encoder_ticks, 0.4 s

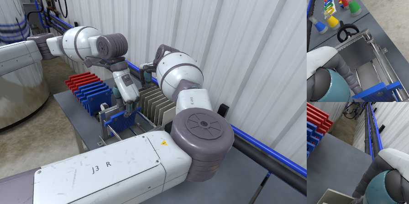R joints 128 21 -90 78 109 -53 -27, 832 137 139, 1 8 -100, 20 98 8, 0, tips 21 46 154, 25 67 156, 9 54 93. L joints 120 39 -73 117 94 -76 -8, 610 -2 165, 0 16 -99, -10 98 16, 1, tips 21 -43 153, 24 -73 155, 9 -56 78. Torso joints 279. Base. Camera 323 -443 605, 57 57 -59, 74 -66 9
3503,2286,1028,2937,3289,1443,1741,0,21,46,154,25,67,156,9,54,93,3415,2496,1217,3380,3121,1184,1962,1,21,-43,153,24,-73,155,9,-56,78,279,0,0,2048

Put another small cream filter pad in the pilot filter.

3516,2286,1041,2935,3293,1424,1747,0,23,57,149,27,55,151,9,54,86,3461,2439,1188,3337,3142,1085,1946,8,21,-38,153,23,-78,155,9,-56,78,279,0,0,2048
